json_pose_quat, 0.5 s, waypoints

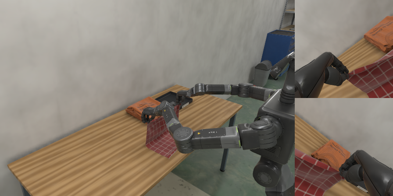R 697 -176 208, 30 0 -95, 95 0 30, 0, tips 14 42 124, 21 50 126, 4 49 126, -13 47 121, -28 49 109. L 698 171 207, 30 0 -95, -95 1 -30, 0, tips 15 -37 125, 21 -51 126, 5 -48 125, -13 -47 121, -28 -49 110. Base. Camera -156 1150 992, 60 -68 -43, -75 -67 2
{"right": {"position": [0.697, -0.176, 0.208], "rotation": [0.107, 0.698, 0.699, 0.109], "gripper": 0.000, "thumb": [0.014, 0.042, 0.124], "index": [0.021, 0.050, 0.126], "middle": [0.004, 0.049, 0.126], "ring": [-0.013, 0.047, 0.121], "little": [-0.028, 0.049, 0.109]}, "left": {"position": [0.698, 0.171, 0.207], "rotation": [0.106, -0.696, 0.703, -0.107], "gripper": 0.000, "thumb": [0.015, -0.037, 0.125], "index": [0.021, -0.051, 0.126], "middle": [0.005, -0.048, 0.125], "ring": [-0.013, -0.047, 0.121], "little": [-0.028, -0.049, 0.110]}, "base": [0.000, 0.000, 0.000]}

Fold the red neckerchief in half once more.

{"right": {"position": [0.665, -0.179, 0.171], "rotation": [0.133, 0.690, 0.699, 0.133], "thumb": [0.021, 0.080, 0.102], "index": [0.019, 0.027, 0.114], "middle": [0.005, 0.036, 0.118], "little": [-0.028, 0.050, 0.109]}, "left": {"position": [0.658, 0.167, 0.169], "rotation": [0.134, -0.699, 0.691, -0.129], "thumb": [0.021, -0.076, 0.103], "index": [0.019, -0.027, 0.113], "middle": [0.005, -0.037, 0.119]}}
